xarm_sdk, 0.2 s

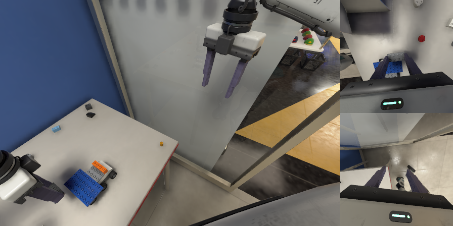R 450 -260 308, 0 0 -100, -87 -50 0, 76. L 340 308 101, 0 1 -100, 71 71 0, 57. Base. Head -15 47. Camera 147 -21 566, 66 -18 -73, -26 -97 0
right.set_servo_cartesian([449.8, -259.8, 307.9, 180.0, -0.1, -60.1])
right.set_gripper_position(502)
left.set_servo_cartesian([340.0, 308.1, 100.6, 179.7, -0.3, 135.1])
left.set_gripper_position(377)
base.move(0.0, 0.0, 0.0)
head.move(-15.0, 47.0)

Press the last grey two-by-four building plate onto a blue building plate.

right.set_servo_cartesian([449.7, -259.8, 308.2, 180.0, 0.0, -60.1])
left.set_servo_cartesian([337.6, 264.4, 101.6, 180.2, 0.0, 134.1])
left.set_gripper_position(311)
head.move(-14.9, 47.0)
